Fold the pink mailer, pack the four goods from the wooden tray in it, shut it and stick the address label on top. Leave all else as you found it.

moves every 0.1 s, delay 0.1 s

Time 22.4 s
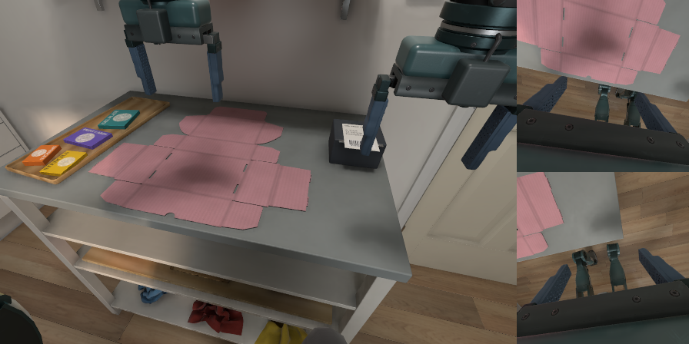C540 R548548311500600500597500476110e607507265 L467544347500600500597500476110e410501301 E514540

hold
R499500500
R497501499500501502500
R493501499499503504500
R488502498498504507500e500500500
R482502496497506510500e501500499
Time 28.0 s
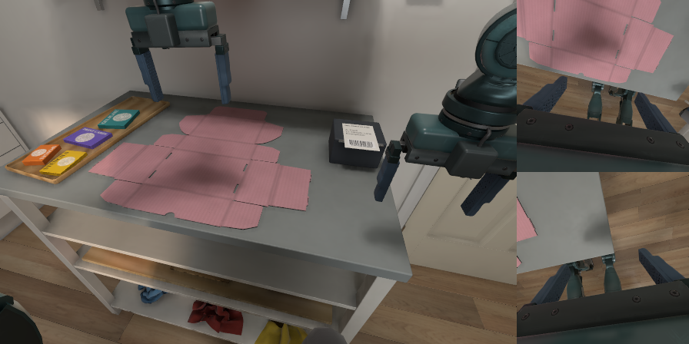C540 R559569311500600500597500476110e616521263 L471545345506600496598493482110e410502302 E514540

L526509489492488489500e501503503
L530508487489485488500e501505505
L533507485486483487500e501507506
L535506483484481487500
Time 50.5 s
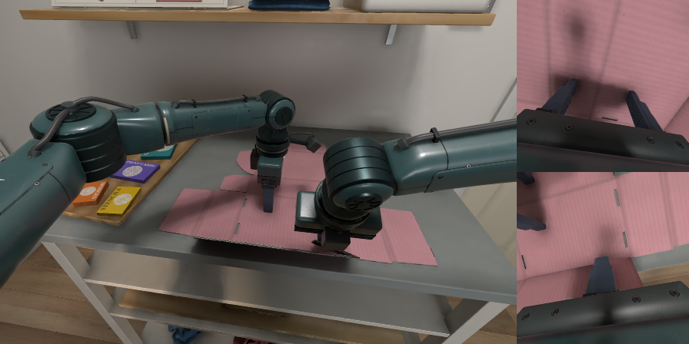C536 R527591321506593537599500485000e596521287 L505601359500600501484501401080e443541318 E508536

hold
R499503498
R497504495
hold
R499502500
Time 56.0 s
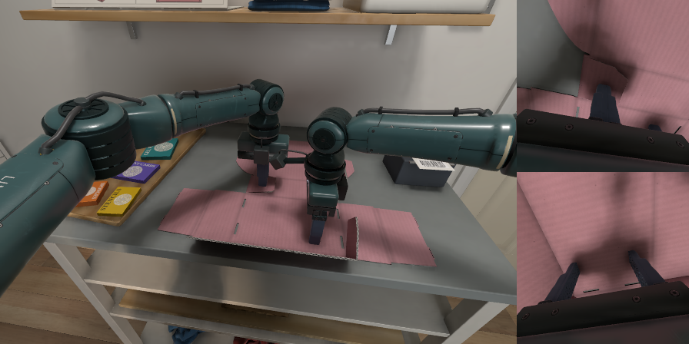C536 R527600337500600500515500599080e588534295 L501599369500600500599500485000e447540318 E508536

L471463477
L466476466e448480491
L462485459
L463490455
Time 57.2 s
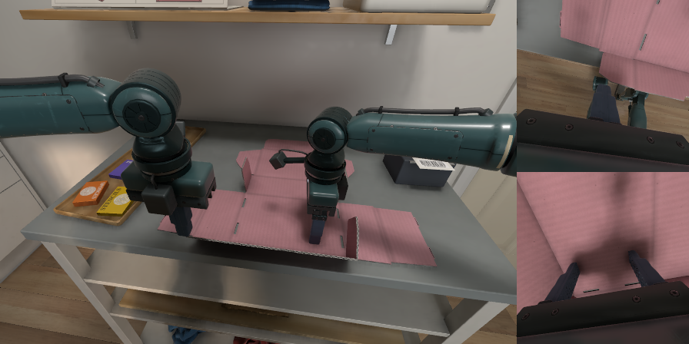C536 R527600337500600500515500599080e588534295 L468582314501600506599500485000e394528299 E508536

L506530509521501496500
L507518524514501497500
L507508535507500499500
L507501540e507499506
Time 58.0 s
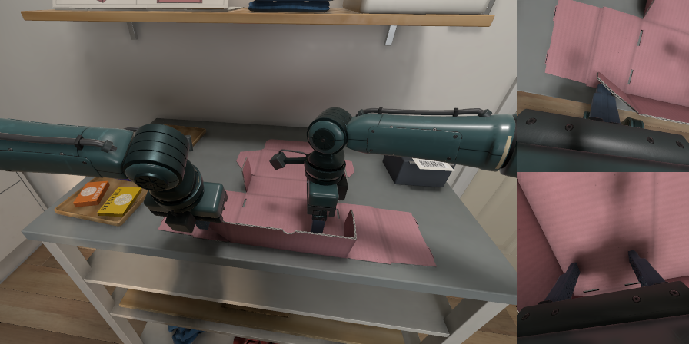C536 R527600337500600500515500599080e588534295 L474592331506593537599500485000e397532302 E508536

L532494507
L530495498
L528499490
L526503484e524496510
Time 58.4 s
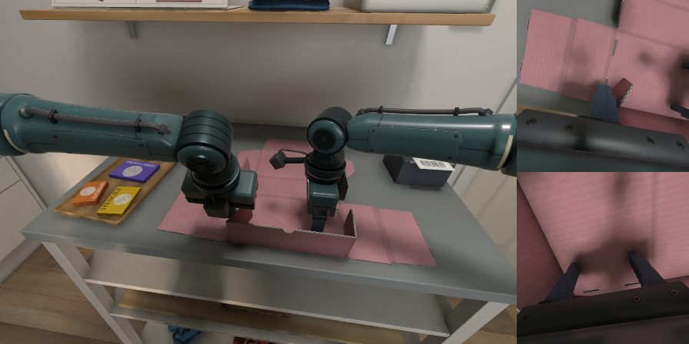C536 R527600337500600500515500599080e589534295 L487590334505593537599501485000e410530309 E508536

L519507482e519496507
L512509482
L506507486
L503505491
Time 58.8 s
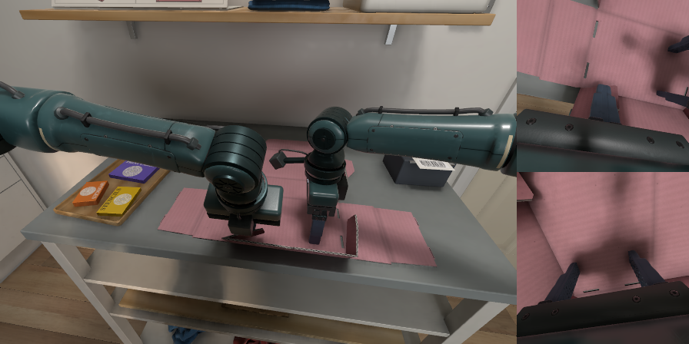C536 R527600337500600500515500599080e588534295 L495591327505593537599500485000e419529313 E508536

L501504495
hold
hold
hold
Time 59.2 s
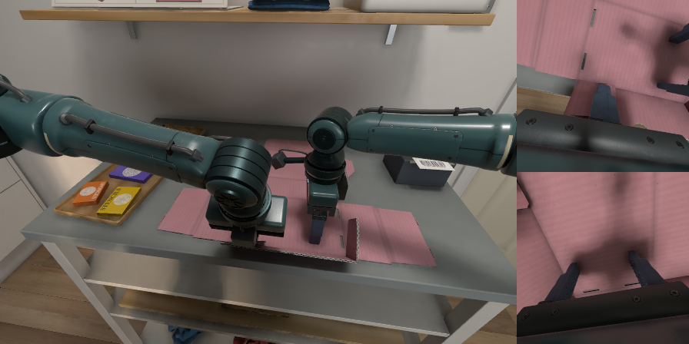C536 R527600337500600500515500599080e588534295 L496593324505593537599500485000e420530313 E508536

hold
hold
L500502502
L501502503
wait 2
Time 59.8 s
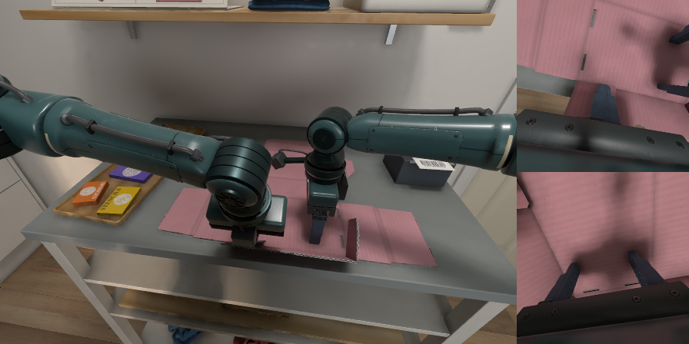C536 R527600337500600500515500599080e589534295 L496593324505593537599500485000e420530313 E508536

hold
L495480512500501500540
L490460522499503500540
L489462526497510502540
L489475527495518505540
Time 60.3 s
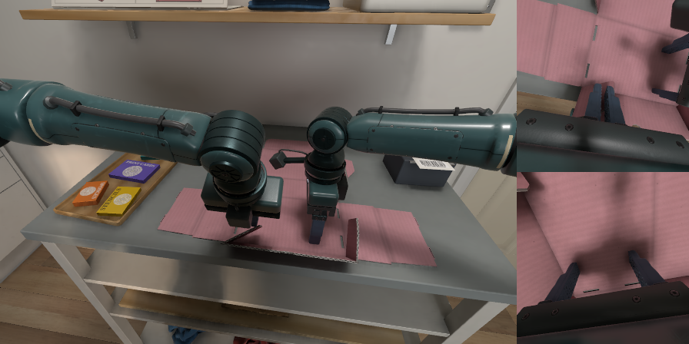C536 R527600337500600500515500599080e588534295 L495587327506593537599500484007e417527311 E508536

L489489528492526507540
L488498529490533508540
L488503528490536508540e499505501
L488503528491536508540
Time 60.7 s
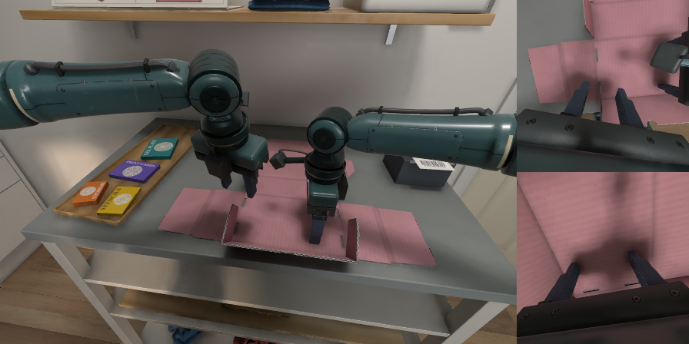C536 R527600337500600500515500599080e589534295 L489577340508597523585505448048e412527310 E508536

L489502528491536508540
L490504529491537508540
L494511532493536507535
L498519535495536505500
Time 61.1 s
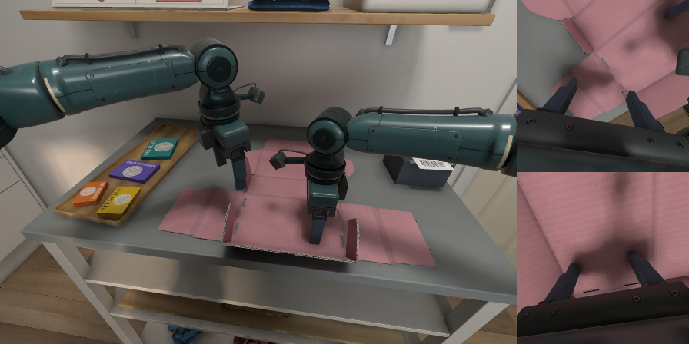C536 R527600337500600500515500599080e589534295 L484578352505600506545503411084e417529312 E508536

L503529539498535503500e530513510
L508534538500532502500
L516529525500523501500
L521521511501513500500
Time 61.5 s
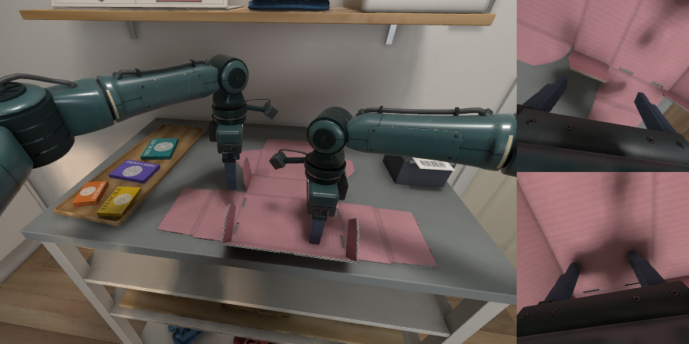C536 R527600337500600500515500599080e589534295 L484589367500600499496499400110e430535317 E508536

L515511499
L505504492
L500496491500500500500
L499489492
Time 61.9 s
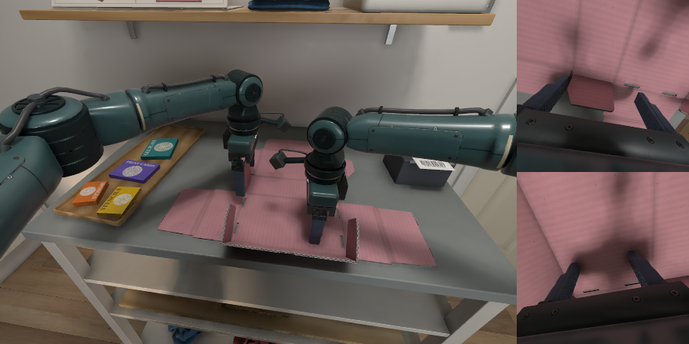C536 R527600337500600500515500599080e588534295 L490594368500600500484500401110e435538318 E508536

L499486489497500501500
L498484486495500501500
L497484483492500501500
L497486481490500502500
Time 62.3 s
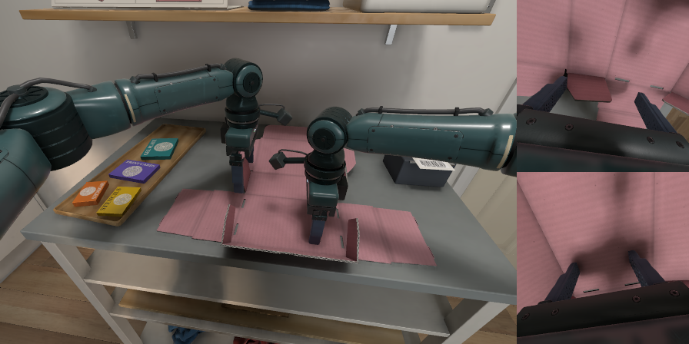C536 R527600337499600500514500599080e588534295 L490587364500600499484499401110e433535317 E508536

L497489479490500502500e498492498
L496492477490500502500
L495496476491500502500
L496500476492500502500
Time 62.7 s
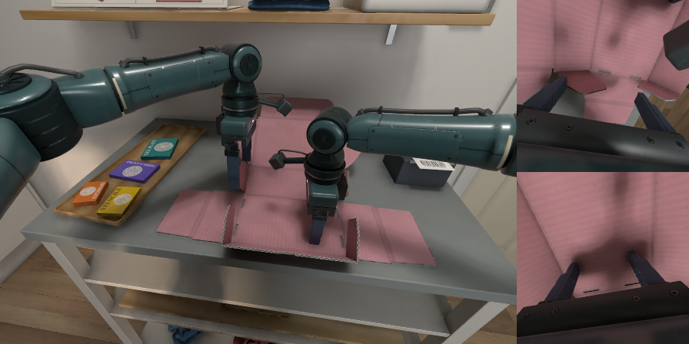C536 R527600337499600500514500599080e588534295 L488580356498599488484488402110e431532316 E508536

L496505476493500501500
L495508475494500501500
L495511477494500501500
L496513481494500501500
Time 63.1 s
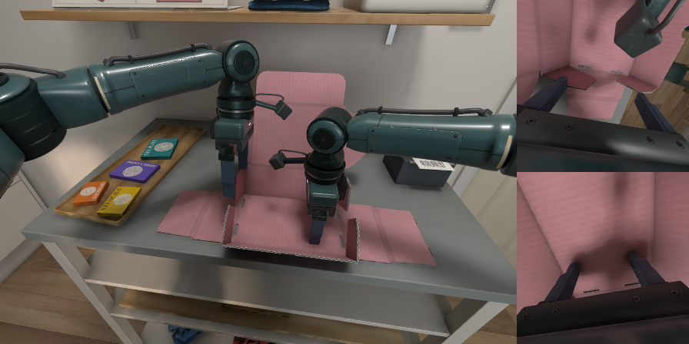C536 R527600337499600500514500599080e588534295 L487579346497599483484483403110e426532316 E508536

L497513486497500501500
L498512490499500500500
L499512495501500500500
L499512500501500500500
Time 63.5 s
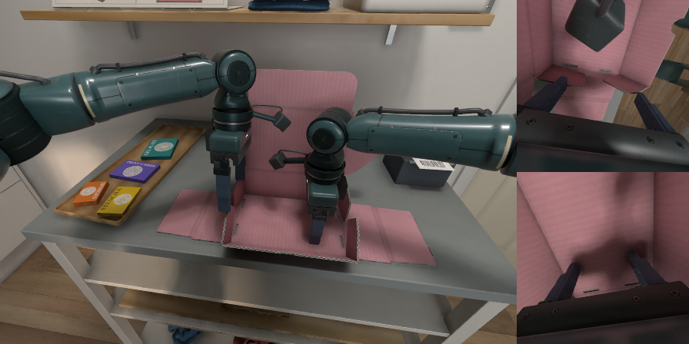C536 R527600337499600500514500599080e588534295 L486581339497599483484483403109e422533315 E508536

L500512504
L500511508498500500489e503501501
L501512510
L501514510498500501479
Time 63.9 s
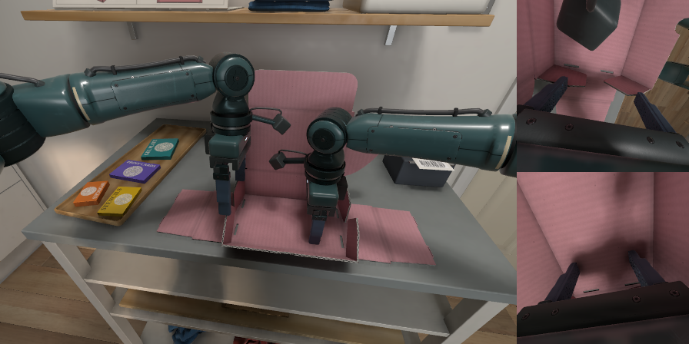C536 R527600337499600500514500599080e588534295 L486582340498599488484488402108e421532315 E508536

L501515508499500500500
L501515507501500500488
L501516508503500500500
L500515506503500500490
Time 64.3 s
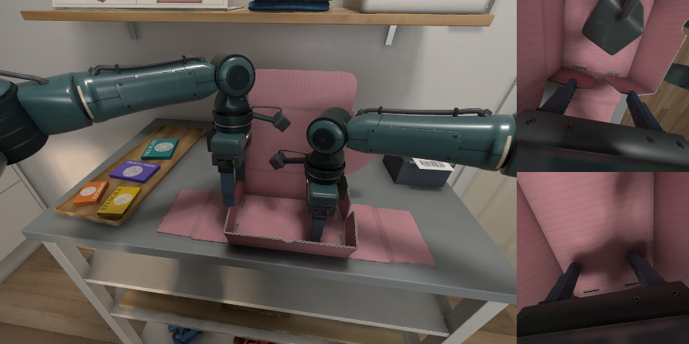C536 R527600337499600500514500599080e588534295 L487582344499600490484490402076e422532315 E508536

L500516505502500500500
L500514502500500500500
hold
hold
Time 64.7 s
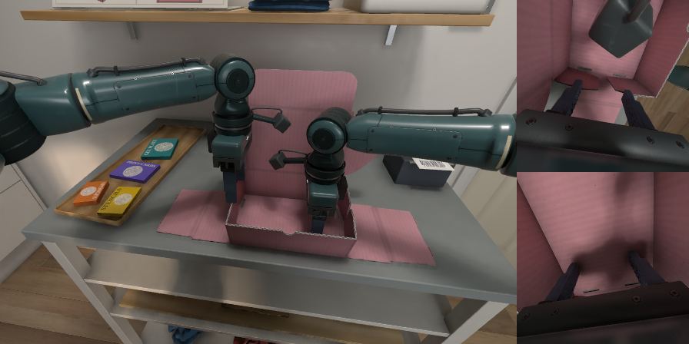C536 R527600337499600500514500599080e588534295 L487583345499600496484496401065e421532315 E508536

L500515502501500500500
L500516503504500499493
L500516503505500499500
R501509500500501499460 L500516502505500500491
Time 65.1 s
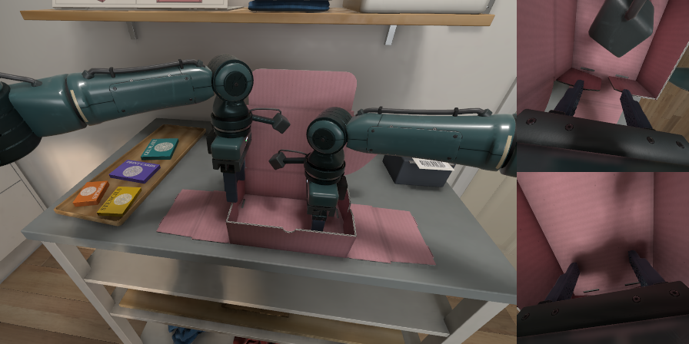C536 R527600337499600500514500599080e588534295 L487583346501600501484501401056e420532314 E508536

R501488498500501499460 L500516502506500500500
R500464496500502500460 L500515502506500499500
R500447497501503500460e504472492
R504449496500505500460e503471491
